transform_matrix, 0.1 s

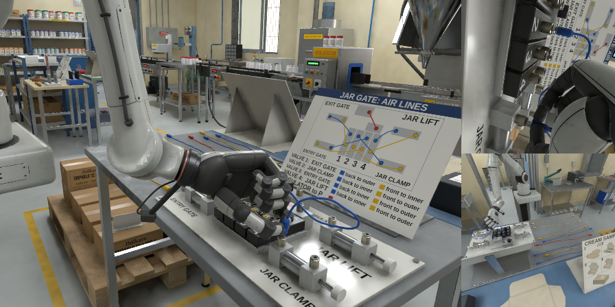R 453 -485 78, 25 -86 -45, 96 29 -1, 0, tips 24 51 155, 27 78 157, 9 64 89, -14 62 79, -32 59 72. Base. Camera -2 -849 390, 63 72 -29, 76 -65 2
matrix: -0.142 0.957 0.255 0.453 0.424 0.291 -0.858 -0.485 -0.894 -0.014 -0.447 0.078; gripper: 0.000; thumb: 0.024 0.051 0.155; index: 0.027 0.078 0.157; middle: 0.009 0.064 0.089; ring: -0.014 0.062 0.079; little: -0.032 0.059 0.072
base: 0.000 0.000 0.000

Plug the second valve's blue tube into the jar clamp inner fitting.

matrix: -0.143 0.957 0.251 0.450 0.432 0.289 -0.854 -0.484 -0.890 -0.014 -0.455 0.065; thumb: 0.028 0.074 0.142; index: 0.030 0.058 0.144; middle: 0.009 0.065 0.088; ring: -0.014 0.062 0.078; little: -0.031 0.059 0.072
